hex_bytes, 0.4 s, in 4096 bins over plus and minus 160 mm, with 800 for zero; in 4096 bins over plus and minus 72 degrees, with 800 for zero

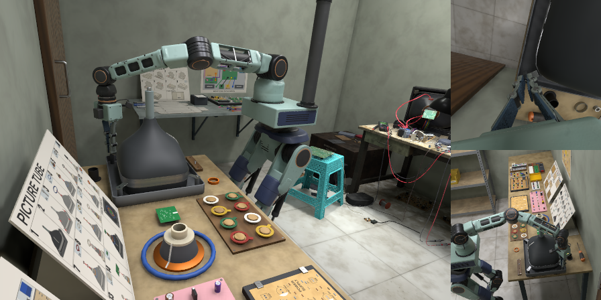R -429 409 1073, 0 100 0, 81 0 -59, 8. Base. Camera 480, 2 34 94, 100 -6 0

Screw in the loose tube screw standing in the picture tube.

7FF7FA80C8038002C9E44800800800
